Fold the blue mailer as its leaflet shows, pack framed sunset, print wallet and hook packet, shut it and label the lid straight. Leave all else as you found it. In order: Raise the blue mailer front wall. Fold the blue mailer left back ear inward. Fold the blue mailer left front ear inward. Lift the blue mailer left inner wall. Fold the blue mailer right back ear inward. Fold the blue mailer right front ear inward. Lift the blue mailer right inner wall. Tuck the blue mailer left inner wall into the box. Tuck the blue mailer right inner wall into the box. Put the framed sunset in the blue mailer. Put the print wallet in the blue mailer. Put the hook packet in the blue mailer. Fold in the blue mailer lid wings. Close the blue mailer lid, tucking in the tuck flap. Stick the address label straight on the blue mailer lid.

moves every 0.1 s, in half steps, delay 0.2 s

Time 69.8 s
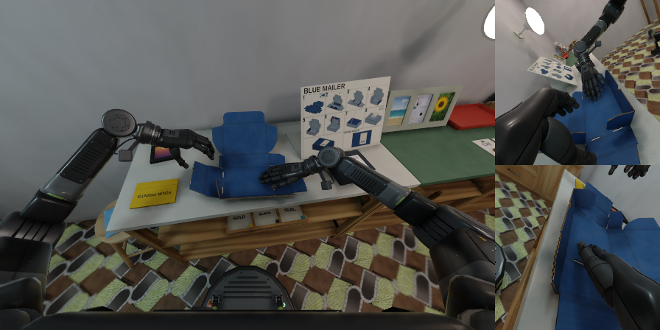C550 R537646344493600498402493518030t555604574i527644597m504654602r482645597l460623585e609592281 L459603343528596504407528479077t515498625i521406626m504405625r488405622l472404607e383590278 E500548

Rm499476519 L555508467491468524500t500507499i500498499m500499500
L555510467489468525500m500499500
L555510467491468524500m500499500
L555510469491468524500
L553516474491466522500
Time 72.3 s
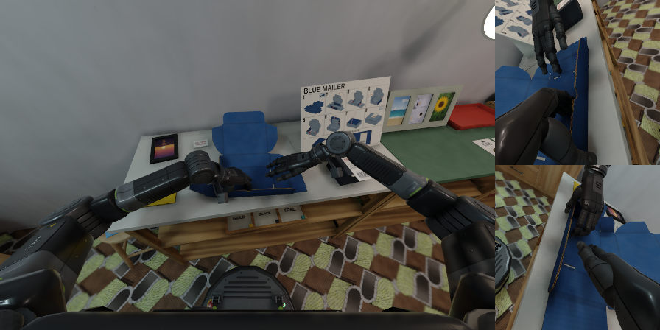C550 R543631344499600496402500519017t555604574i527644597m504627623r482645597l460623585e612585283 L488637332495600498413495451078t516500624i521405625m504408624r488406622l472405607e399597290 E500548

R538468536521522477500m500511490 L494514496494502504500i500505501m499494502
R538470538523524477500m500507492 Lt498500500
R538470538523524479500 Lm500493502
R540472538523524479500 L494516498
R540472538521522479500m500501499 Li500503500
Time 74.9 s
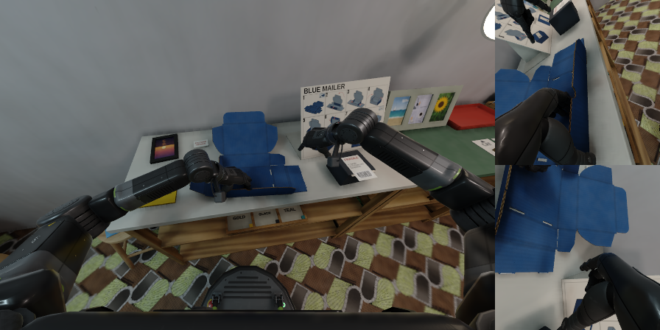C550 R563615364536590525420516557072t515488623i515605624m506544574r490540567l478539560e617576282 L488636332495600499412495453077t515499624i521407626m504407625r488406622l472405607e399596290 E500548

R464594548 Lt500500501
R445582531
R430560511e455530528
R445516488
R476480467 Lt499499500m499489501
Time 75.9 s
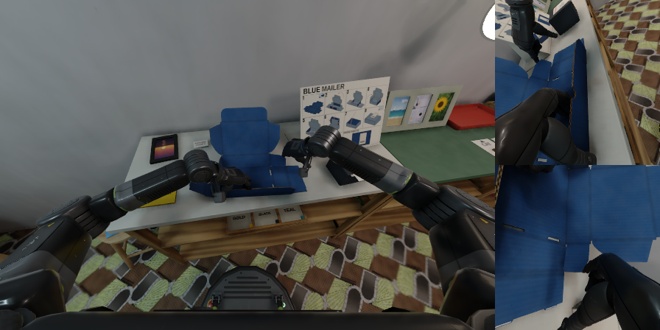C550 R547629365535590526420515559070t515488623i512602624m506544574r490540566l478539560e607584289 L488637332495600499412495453078t515500625i521407625m504407625r488406622l472405607e398596290 E500548

R435490477i504507498
R433504489i502506498
R434516501i501505498 Lt499499499
R443530517
R453538526
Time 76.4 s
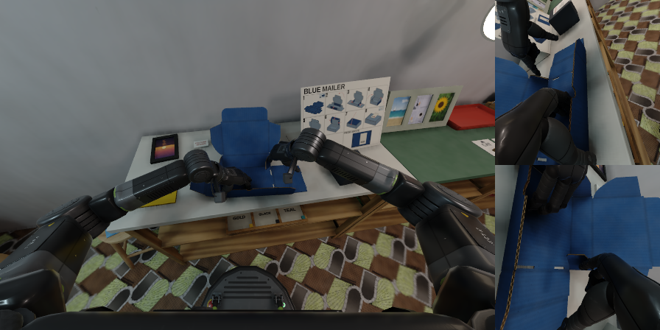C550 R533626358536590525420516558072t515488623i518607624m506544574r490540566l478539560e603586293 L488637332495600499412495453078t515499625i521407625m504406625r488406622l472405607e399596290 E500548

R473532521i500503499 Lt499501500
R488510509
R506466492i499503498
R513426477i498502499 Lt499501500
R522404461498502502500i497500499e536456500
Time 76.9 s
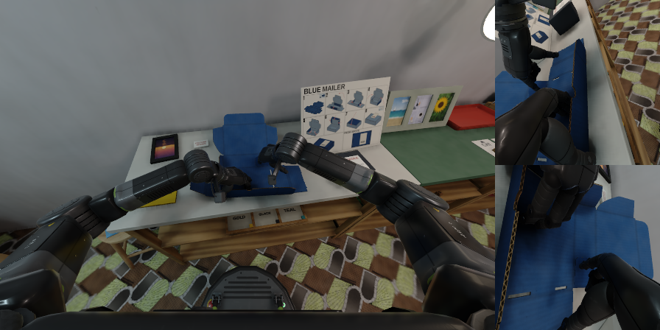C550 R525632361536590525420516557073t515488623i518608623m506544574r490540566l478539560e594590297 L488637332495600499412495453077t515499624i521407625m504406625r488406622l472405607e399596290 E500548

R529414445492504502500i498498501
R543442428484508507500i499497501
R554472415476512511500
R562494409471514515500 Lt499500501
R564500407469514515500
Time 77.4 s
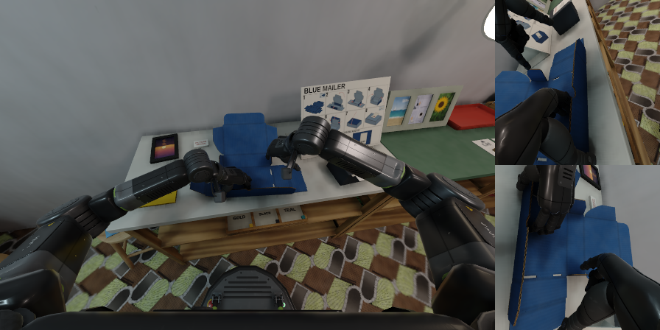C550 R532613348534592519421517559072t515488623i516606623m506544574r490540566l478539560e602582295 L488636332495600499412495453078t515500624i521407625m504406625r488406622l472405607e399596290 E500548

R564502407469514515500 Lm499490502
R560504409471514513500 Lt500501500m500493501
R552522416472514511500 Lt500494500i500503500m500500501
R543544426476512511500 Lt501487501i500506501m500503500
R520574453484508507500 Lt501481500i500509500m500505500
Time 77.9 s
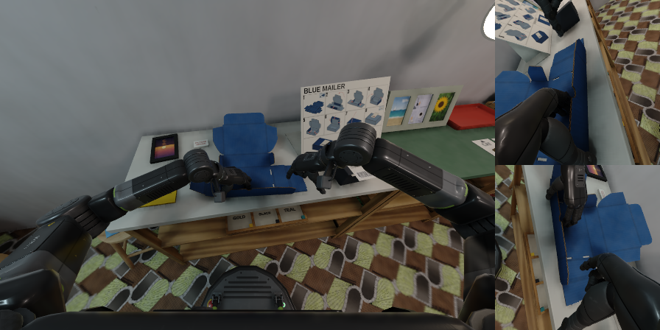C550 R547614325524597493426523563072t515488623i516606624m506544574r490540566l478539560e618579280 L488636332495600499412495453080t515501625i521407625m504406625r488406622l472405607e398596290 E500548

R501590484 Lt500488500i500506500m500503500
R495570520 Lt499497499i500503500m500501500
R502530550 Lt498503500i500501501
R497498566500500500500 Lt498505500m501500501
R483492567 Lt498506500i501500500m501499501
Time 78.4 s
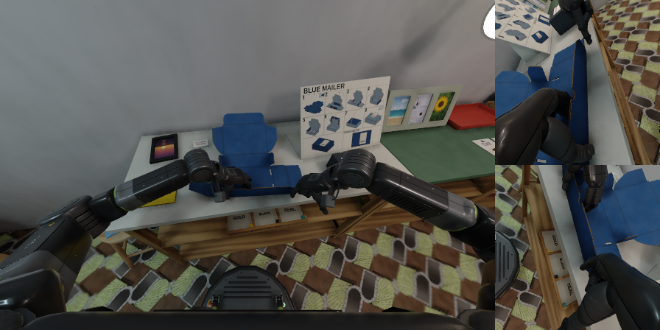C550 R550629319520596483428526564072t515488623i516606624m506544574r490540566l478539560e623581269 L488636332495600498412495453065t517489625i520409625m503409625r488406622l472405607e398596290 E500548

R463492562 Lt498505500i501499500
R448492552e457512560 Lt498504500
R438492537 Lt498503499
R433492521 Lt499503499i500498500
R430496501i500502499
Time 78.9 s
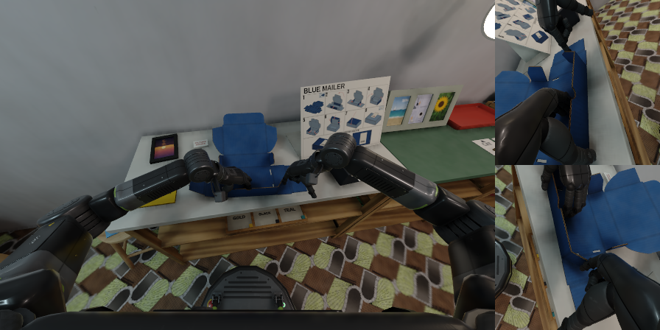C550 R543628333520596482428526564071t515488623i515604624m506544574r490540566l478539560e614585280 L488636332495600498412495453072t516496625i521409625m504409625r488406622l472405607e398596290 E500548

R433498485
R442502465i500502499 Lm500499500
R454502452
R472504461i500500499
R489498482t500506502i500491503
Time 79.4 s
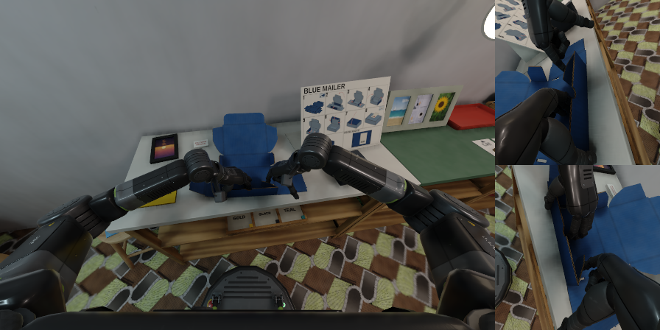C550 R528628330520596483428526564072t515488623i515606623m506544574r490540566l478539560e605589288 L488636332495600498412495453075t516498624i521409625m504408625r488406622l472405607e399596290 E500548

R504464510t500511502i500492503 Lm500499501
R513426525t500514501
R524420537500492504500t500510499 Lt498501500
R532440539502484506500t500507495i501499500
R540470538502474510500t499508490
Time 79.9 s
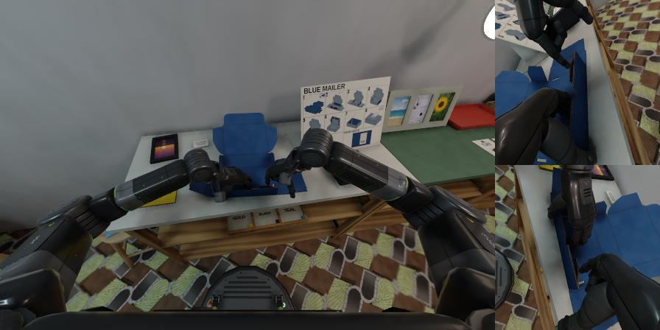C550 R527620329520597483428526564055t515501625i515599626m506544574r490540566l478539560e604587290 L488637332495600498412495453075t517498624i521408625m504408625r488406622l472405607e399596290 E500548

R540490534505468514500t500511484i500501500
R542506534505464516500t500507489
R544514534507464516500t501505492
R546516536507464514500t500501500i500495501r500500499
R546516534507464514500t500507500i500485502m500500498r500500497l501500498
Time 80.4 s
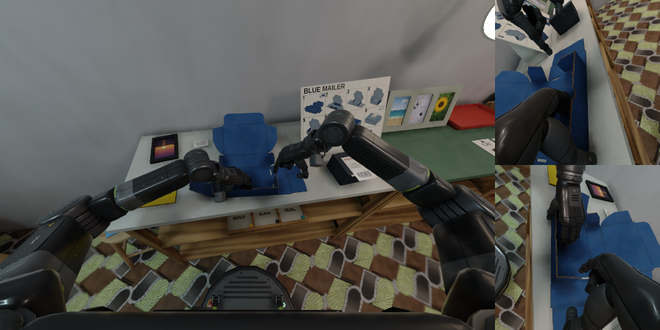C550 R536615338513599490412516545042t516514609i515599626m506544574r490540566l478539560e609583288 L488636332495600498412495453076t516499624i521408625m504408625r488406622l472405607e399596290 E500548

R546516536505462514500t500501498i500497499m501500500r500500499l501500500
R546514536505462516500i500497498m500500501r500500501
R544516536507462516500i500496490m500500501l500500501
R542520532507464514500i500489485
R537530530507466512500i501489484
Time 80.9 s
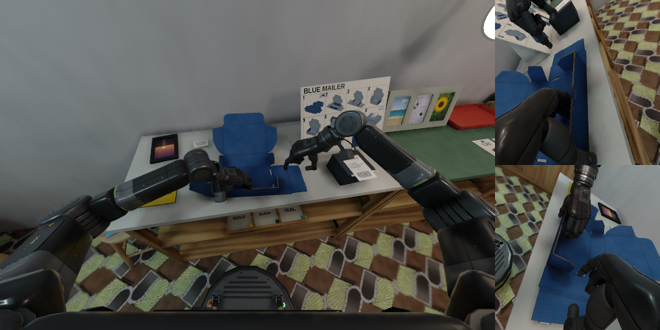C550 R546619347502600496401503517034t516517607i515590625m506544574r490540566l479539560e611584285 L488636332495600498412495453076t516499624i521409625m504408625r488406622l472405607e399596290 E500548

R533542527505470512500t500506499i500494502m500500499r500500499l500500499
R521570519502482508500t500499500i500503502m500499500r500501500l501500500
R512590509t500501500i500500498m500499500r500501500l501500500
R502572504t500506499i501491492m500500498r500500498l500500499
Rt501513497i502484492m500500497r500500497l500500497
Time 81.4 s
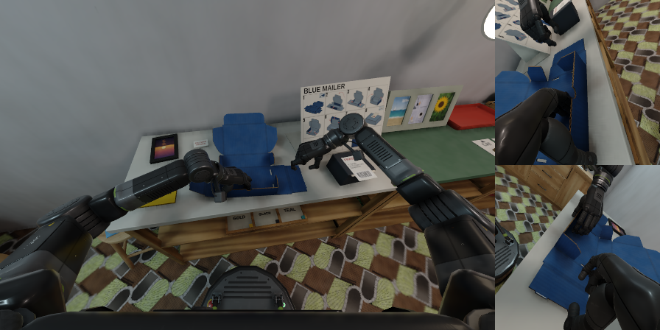C550 R553630353493600499400493494028t516519606i515580615m506543574r490540566l479539559e607587288 L488636332495600498412495453076t516499624i521409625m504408625r488406622l472405607e399596290 E500548

Rt500497500i500503498m500501501r500500501l500500501
R500500500t500494501i499505499r500500502l500500501
Rt500491502i499508501
Rt500496501i500502500
R498508500500498504500
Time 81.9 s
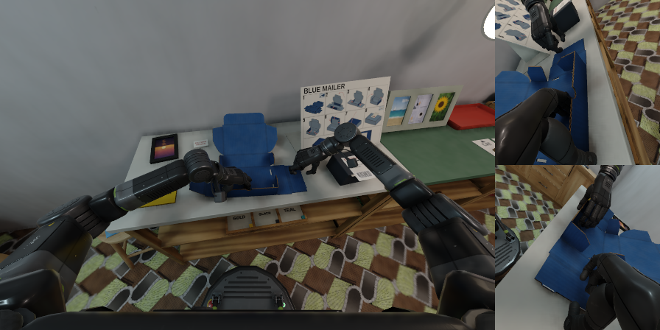C550 R554637354493600499400493494024t516520606i516575608m506544574r490540566l479539559e605590287 L488636332495600498412495453076t516499624i521409625m504408625r488406622l472405607e399596290 E500548

R494522500500498510500
R494528500501500512500
R494522502500500508500e496506498
R492512502500500506500
R486502501
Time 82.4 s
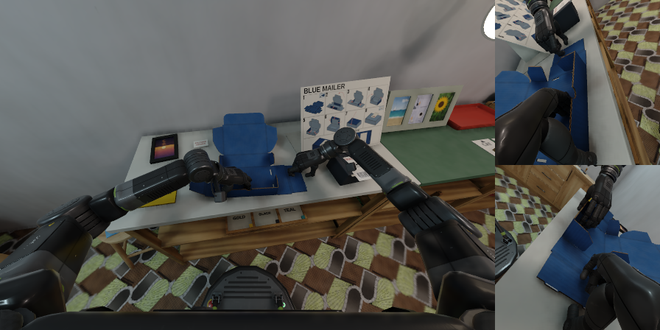C550 R553641354488599499401488494028t516517607i516577608m506544574r490540566l479539559e604593286 L488636332495600498412495453076t516499624i521409625m504408625r488406622l472405607e399596290 E500548

R482502499t499500500
R478502499498500502500
R484502501
R490502500
R494496500500500510500
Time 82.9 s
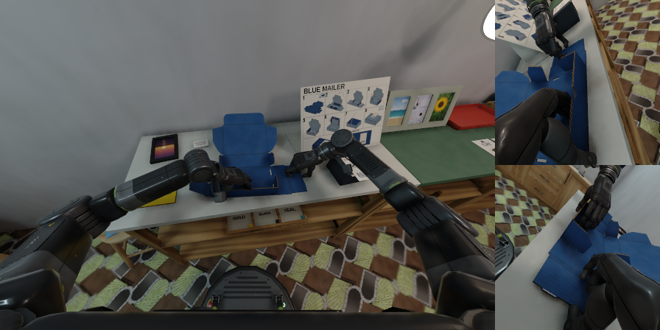C550 R549641354486599499401486494029t516517607i516577608m506544575r490540566l479539559e603593287 L488637332495600498412495453076t516499624i521409625m504408625r488406622l472405607e399596290 E500548

R496486500501500524500
R498478500500500534500t500501499
R500474500500498536500
R500474500498498538500
R500474500498500538500t501502499
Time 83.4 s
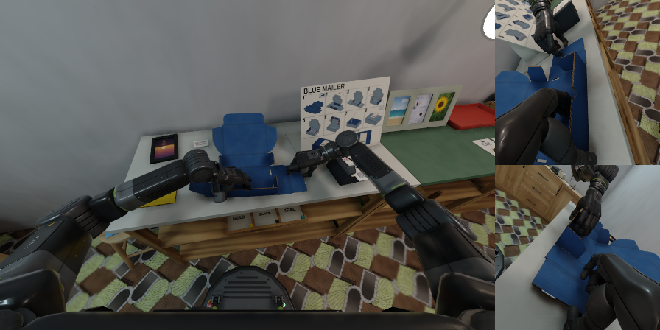C550 R549639354471596499405471494029t516516607i516577608m506544575r490540566l479539559e603595286 L488637332495600498412495453076t516499624i521409625m504408625r488406622l472405607e398596290 E500548

R492464500499500528500
R482450501
R468440499500498502500
R460438500500500498500
R450446498500500496500t500501499e506486508
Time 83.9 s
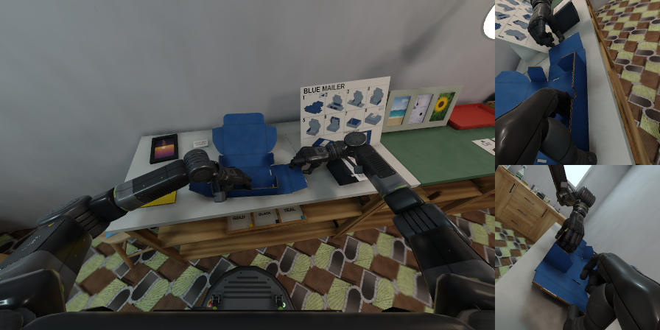C550 R547630354452588497413452494028t516517607i516577608m506544574r490540566l479539559e602597285 L488637332495600498412495453076t516499624i521409625m504408625r488406622l472405607e398596290 E500548

R444454499500500494500
R436464499500500492500
R432470499500500492500
R430478499500500494500
R434484499500500494500
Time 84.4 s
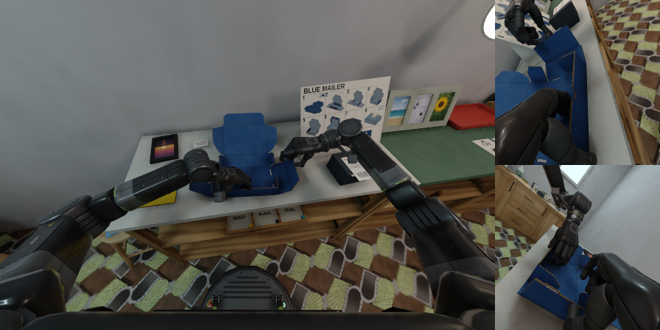C550 R536619353456590497410456494027t516518606i516577608m506544575r490540566l479539559e603594287 L488636332495600498412495453076t516499624i521409625m504408625r488406622l472405607e398596290 E500548

R476494499500500494500
R540502500500500492500t499499500
R590502502
R606492503t500498500e539474480
R604474503500500502500t500499500
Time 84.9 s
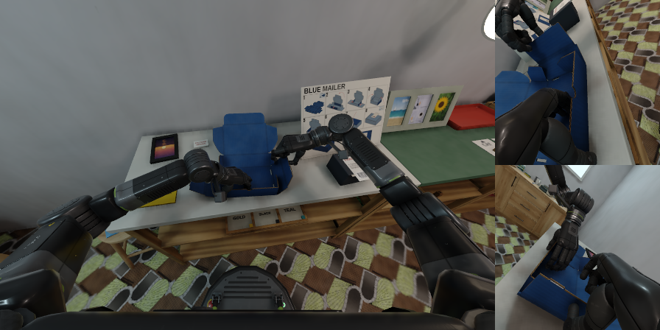C550 R532617352462592497408462494027t516518606i516577608m506544575r490540566l479539559e601593289 L488637332495600498412495453076t516499624i521408625m504408625r488406622l472405607e399596290 E500548

R600462503500500504500
R570466503
R534482502
hold
hold
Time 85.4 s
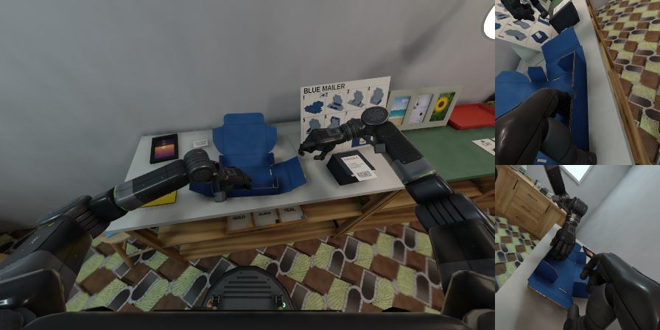C550 R554611354460592498409460494028t516517607i516577608m506544575r490540566l479539559e608587286 L488636332495600498412495453076t516499624i521409625m504408625r488406622l472405607e398596290 E500548

R498500500
hold
hold
R498500498
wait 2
R500498500
hold
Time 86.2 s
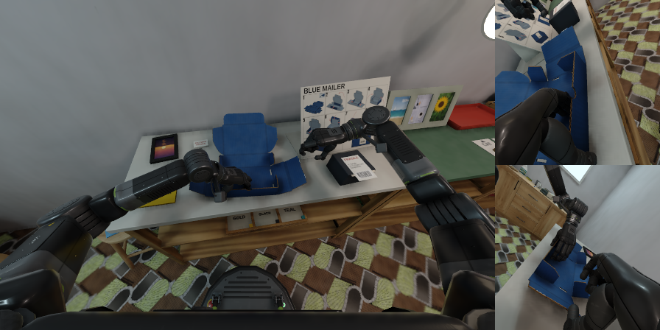C550 R554611353460592497409460494028t516517607i516577608m506544575r490540566l479539559e609587286 L488636332495600498412495453076t516499624i521409625m504408625r488406622l472405607e398596290 E500548

hold
Rt508504502i499505502m500499502
Rt531519503i500524507m499501520r500497508l501499503
Rt548539495i502545503m497536548r498515541l499502519
Rt544556480i506555489m498590538r492562552l491530543
Rt518561468i508540483m499605502r493597525l480572530
Rt492551470i509516489r495582494l483576506
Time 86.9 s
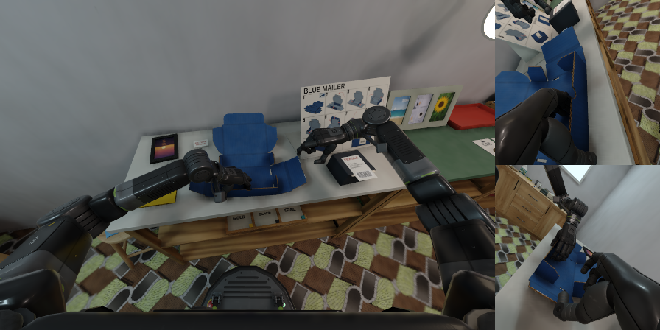C550 R554611353460592497409460494026t547534610i516603615m505548601r490538581l479537566e609587286 L488636332495600498412495453076t516499624i521409625m504408625r488406622l472405607e398596290 E500548

Rt488528481i506506494l488549486
Rt490511494i503498501m501504495l498513491
Rt497501501i499480512m501487509r501497502l499502498
Rt501497504i497455513m500461516r502476510l502489506
Rt502496504i497453504m500443509r503454508l506471508
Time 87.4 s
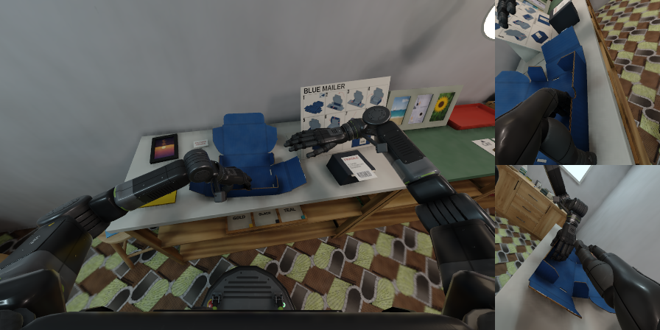C550 R554611353460592497409460494030t561602573i527641599m504652604r483638604l460617591e609587286 L488636332495600498412495453076t516499624i521409625m504408625r488406622l472405607e398596290 E500548

Rt503496503i498464495m500453499r503453498l507461503
Rt504497501m500475494r502467491l506467494
Rt503498501i500493497l503482493
Rt501498502i500497497m500495497
R498500500l501497498
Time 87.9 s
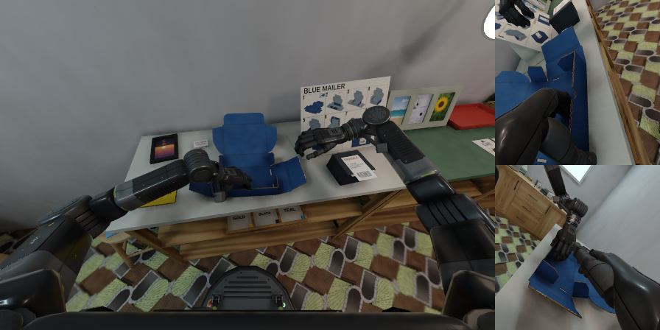C550 R554611353460592497409460494000t563598578i523583607m505589614r487583608l467576596e609587286 L488636332495600498412495453076t516499624i521409625m504408625r488406622l472405607e398596290 E500548

R470510507494500498500i500499499
R431522515486502497500
R399532523480502493500
R391536525478504491500
R397544523480504493500
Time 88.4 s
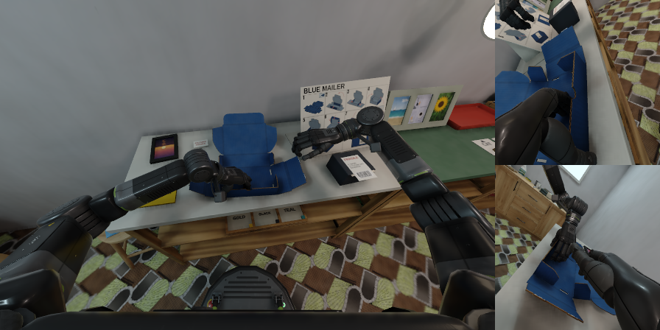C550 R548613354461592494408461496000t564596580i523580605m505584611r487578606l469569591e606588289 L488636332495600498412495453076t516499624i521409625m504408625r488406622l472405607e398596290 E500548

R407558518482504493500e438512539
R430576511488502497500
R454592506
R478588501
R492562500
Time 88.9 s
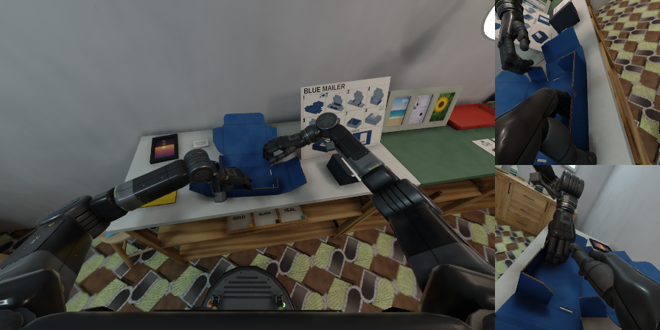C550 R526625357467592480406467504000t564596580i523580605m505584611r487578606l469568591e590591298 L488637332495600498412495453076t516499624i521409625m504408625r488406622l472405607e399596290 E500548

R500534492
R499516476
R498514464
R498516462498500498500
R498518462
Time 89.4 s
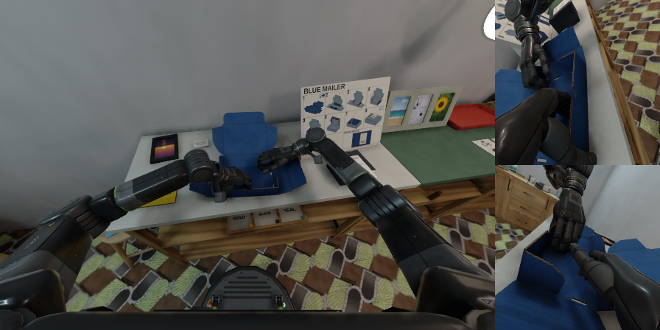C550 R523638356466592480406466504000t564596580i523580605m505584611r487578606l469568591e587597296 L488637332495600498412495453076t516499624i521408625m504408625r488406622l472405607e399596290 E500548

R496520464
R496522462e521512475
R494522462l500500501
R496528466 L498510496494492506500
R497532474 L500502492494480506500
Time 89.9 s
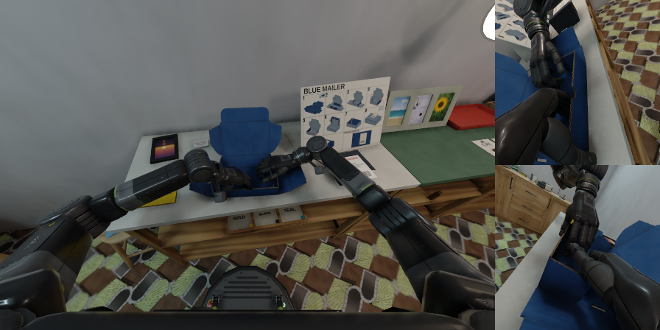C550 R522641348467592482406467504000t564596580i523580605m505584611r487578606l469568591e592600290 L488637332495600498412495453076t516499624i521408625m504407625r488406622l472405607e399596290 E500548

R499530484l499500500 L502488490496474506500
R499528486 L504470492496476504500i500499500
Rt503498501 L504444496498484502500
L502424500t500498500i500501500m500501500r500501500l500499500
Rt504497501 L494410500t500493500i500507500m500506500r500506500l500504502
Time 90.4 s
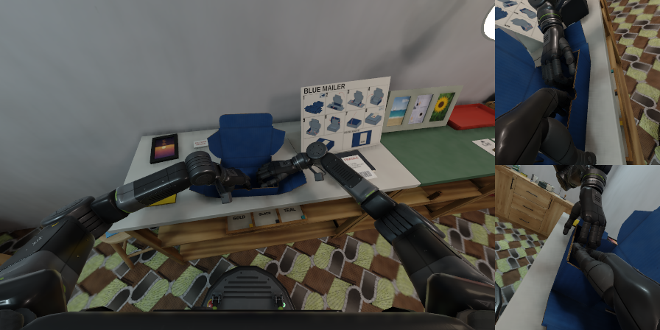C550 R521643343467592481406467504000t562597579i523580605m505584611r487578606l468569592e595602287 L489634330494600495419492441077t515499624i521407625m504406625r488406622l472405607e400597290 E500548

Rt503497501l501500499 L484402501t500487500i500512500m500512500r500512500l501510502
Rt504497501 L460410502500502498500t500488500i500512500m500512500r500512500l500511502
Rt505496501m501500500 L438428503504504494500t500489500i500511500m500512500r500512500l500510500
L416462508507506486500t500490500i500510500m500511500r500512500l500511500
Rt506496501 L409492514513508477500t500496500i500503500m500501500r500506500l500507500e396480413
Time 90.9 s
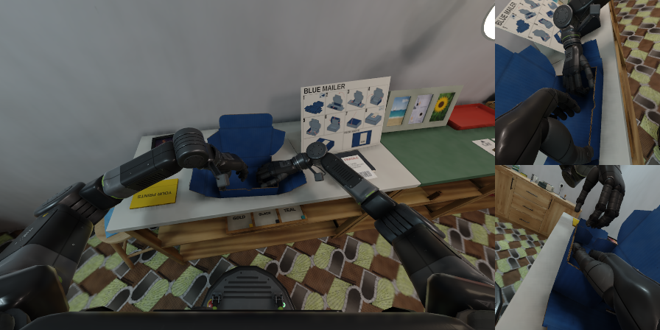C550 R521643343467592481406467504000t562597579i523580605m504584611r487578605l468568591e595602287 L486614330494600495421493439055t515488624i521418625m504417626r488417622l473414609e398589295 E500548

L405514518515510471500t500502500i500501500m500501500r500501500l500501500
Rr500500501 L405522520517512469500t500499500i500502500m500503500r500502500l500502500
Rt505496502l500500501 L405526520519512467500t500492499i500506499m500504499
Rm499500500 L405526520519512467500t500499500i500501500m500501500r500501500l500501500
L405524520519512469500t500499500i500501500m500501500r500501500l500501500
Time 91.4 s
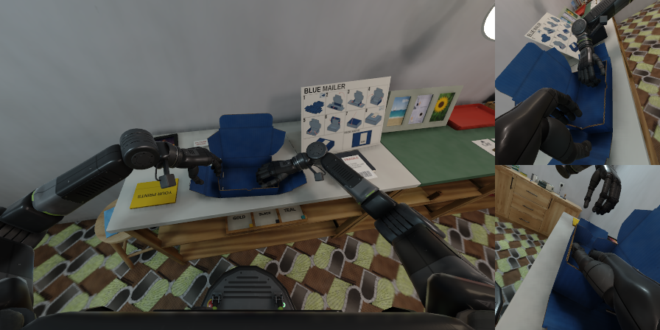C550 R521643343467592481406467505000t563596579i523580605m505584611r487578605l469569591e595602287 L465611333512599506417514445041t515482624i521426626m504425626r488426622l472423609e377583274 E500548

Rt506496502r500501501 L405524522519512469500t501490498i500506499m500504499
Rl499500500 L411528522519510469500t500499500i500501500m500501500
L417532522519510467500i500498500
Rt507495502 L443552517513508475500
L474576511507506486500
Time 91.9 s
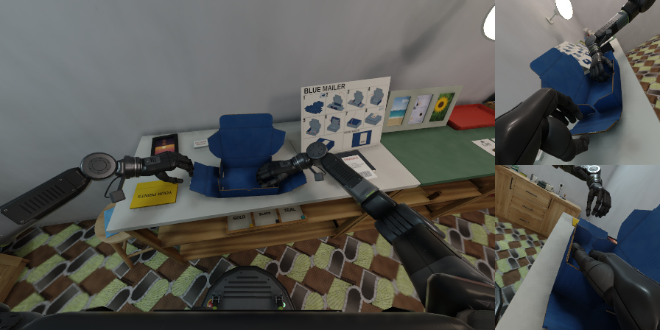C550 R521643343467592481406467505000t563596579i523580605m504584611r487578606l468569591e595602287 L443617337538590519421543457027t516473623i521432625m504430625r488428622l472426609e367578253 E500548

L500570504
Rt508494502l501500499 L506536502
L504508502500500502500
hold
Rt508493503
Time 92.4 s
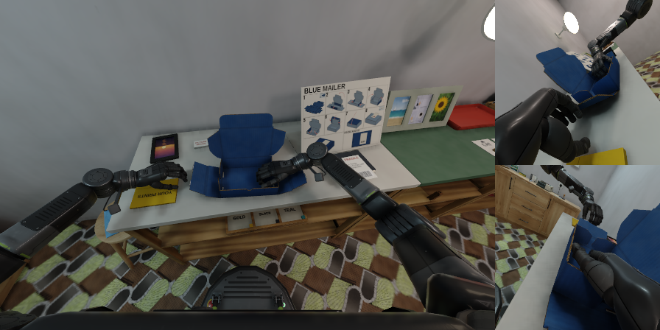C550 R521643343466592481406467505000t563597580i523580605m504584611r487578606l468569591e595602287 L435630339550583524425555464034t515477624i521429625m504428625r488428622l472426609e371589250 E500548

Rt509493503 L510498502
L530498501500500498500
L552496502504500494500e510514508
Rl500500501 L560496503507502484500
L560492503511506475500
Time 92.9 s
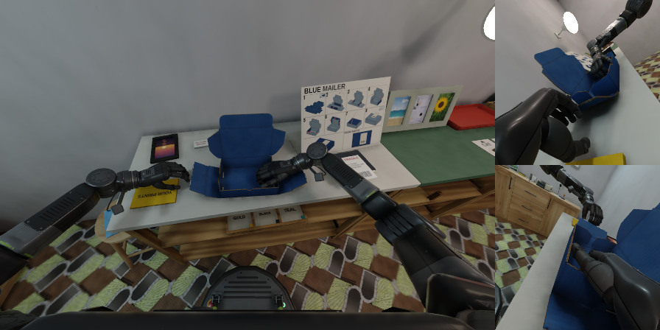C550 R521643343466592481406467505000t563597580i523580605m504584611r487578606l469569591e595602287 L439630339550583524425556464034t515477624i521429625m504428625r488428622l472426609e372590250 E500548

Rt509493502 L562494503509510474500
L564488505509510478500i501499501
Rl499500500 L560480509507510482500
Rt510492502 L560476507505510484500
L560478505503512488500e527522529
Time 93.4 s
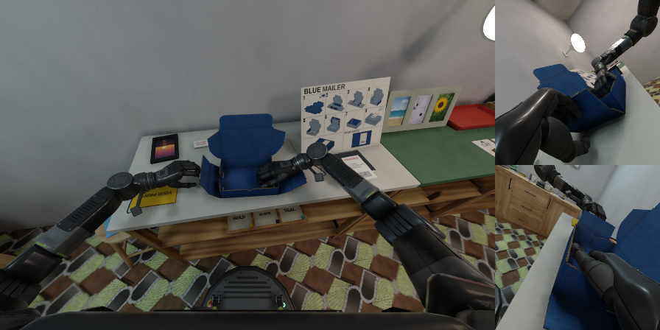C550 R521643343466592481406467505000t563596580i523580605m504584611r487578606l469569591e595602287 L453627341566570527435571473034t515477624i521428626m504429625r488428622l472426609e379600253 E500548

L562482505502512494500i500499500e524514535
Rr499500500l500500499 L566488505500514500500e522506543
L568492507498516508500i500496500
L562500507497518518500i500495500
Rl501500500 L552506508493518528500i500491501
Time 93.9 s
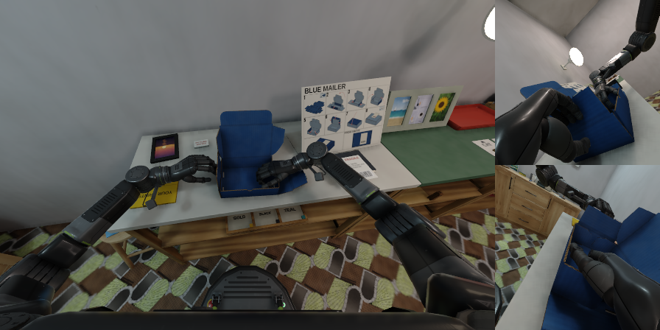C550 R521642343467592481406467505000t566594580i523580605m504584611r486579606l468569591e596602287 L468622342573565522437576481031t515477624i521433624m504429625r488428622l472426609e385605260 E500548

L536510506494516536500i500488503
Rr501500500 L524512505494512538500i500487503m500496501
L514510505494510540500i501488503m500498501
Rt506496501 L510508504496508540500
L508508504496508540500i500502500m500500501
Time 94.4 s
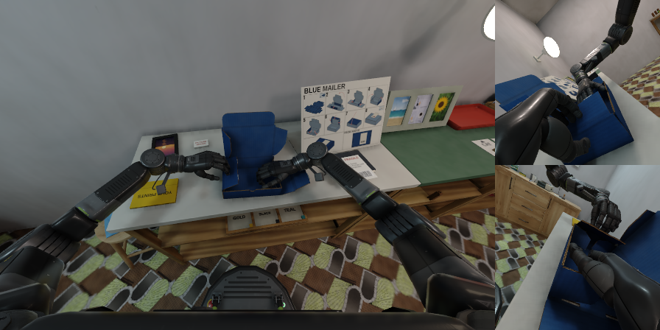C550 R521643343466592481406467505000t567594580i523580605m504584611r487578606l469569591e595602287 L475624344557582509419557487035t515478624i521426625m504429625r488428622l472426609e387599274 E500548

Rt505496501 L510510504496508540500i500506499
Rt505497501l500499501 L510514504496506542500e516460549
Rt505497501 L510522504498506542500
Rt504497501m501500500 L508528502498506542500i500501500
L506538502496504540500
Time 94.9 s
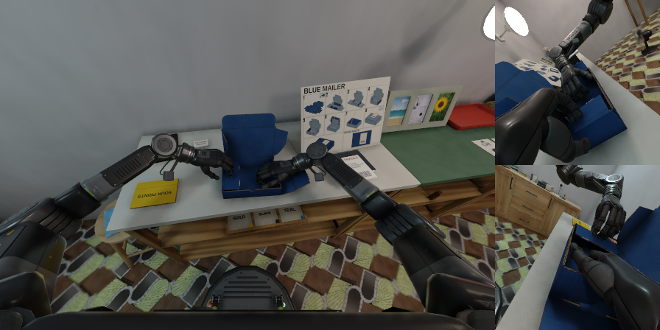C550 R521643343467592481406467505000t566595580i523580605m504584611r487579605l469568591e595602287 L476625344528596503404528491034t515478624i521428625m504429624r488428622l472426609e388590285 E500548

Rr500500501 L498548504498502534500m500500501
Rt505497501l500501500 L492554502497500524500t500497500r500504500l500504500
Rm500500501 L490540502t500496500m500501500r500505500l500505500
Rl499501499 Lt500496500m500501499r500501500l500505500
L494504502500500500500t500496500r500500499l500505500
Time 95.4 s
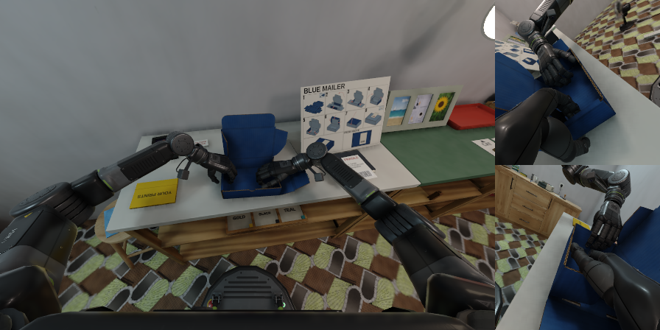C550 R521643343467592481406467504000t565596580i523580605m505584611r487579605l469568592e595602287 L475635344502600500400502493034t515476624i521427626m504427626r488430622l473428609e393586293 E500548

L494504500500500498500l500505500
Rt506496500m499499501 L492502500500500496500t500497500l500505500
Lt500497500m500501500r500500501l500499500
Rr500499501l500499500 Lt500497500r500499500l500499500
Rt506496500 L494502502t500497500
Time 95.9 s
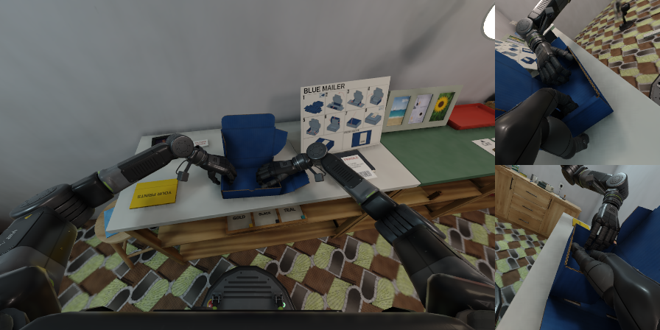C550 R521643343466592481406466504000t564596580i523580605m505584611r487579605l468569591e595602286 L475636344503600501400503494029t515471624i521427626m504427625r487428621l472433610e393587292 E500548

Lr500501500
Rl501500501 Lt500497500r500501500
Lr501500500
Lt500497500r500500499
Rr500501502 Lr500500499
Rt505498500 Lt500498500r499500500
